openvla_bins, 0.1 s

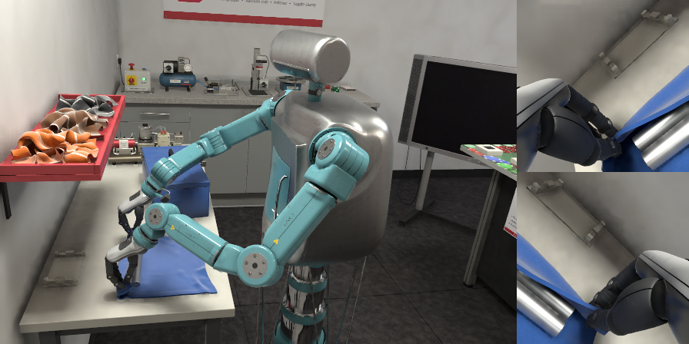R -399 187 1415, -6 92 38, -98 1 -20, 0, tips 14 40 125, 22 53 126, 3 49 125. L -355 286 1177, -6 92 38, 98 -1 20, 0, tips 17 -39 125, 23 -54 126, 3 -49 125. Base. Camera 768, 6 -93 -37

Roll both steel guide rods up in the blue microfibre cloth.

128 125 126 128 128 128 0 128 128 128 128 128 128 128 128 128 128 124 126 128 128 128 0 128 128 128 128 128 128 128 128 128 128 128 128
